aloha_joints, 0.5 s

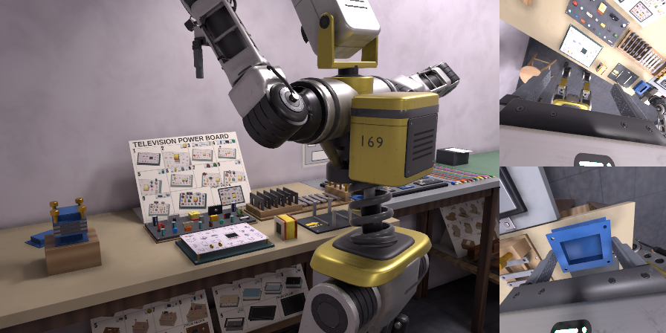R joints 22 102 -63 107 -90 48 -63, 256 -505 57, 0 0 -100, -95 31 0, 95. L joints 142 1 -120 60 -33 98 -132, 441 10 492, 0 0 -100, 0 -100 0, 110. Torso joints 463. Base. Camera -435 782 489, 68 -70 -22, -72 -70 -2
[2.474, 0.023, -2.102, 1.042, -0.580, 1.710, -2.309, 1.00, 0.381, 1.775, -1.103, 1.864, -1.576, 0.837, -1.104, 0.87, 0.463, 0.000, 0.000, 0.000]

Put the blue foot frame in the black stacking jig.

[2.474, 0.022, -2.102, 1.035, -0.579, 1.715, -2.312, 1.00, 0.487, 1.913, -0.891, 2.112, -1.487, 1.099, -0.955, 0.78, 0.461, 0.000, 0.000, 0.000]
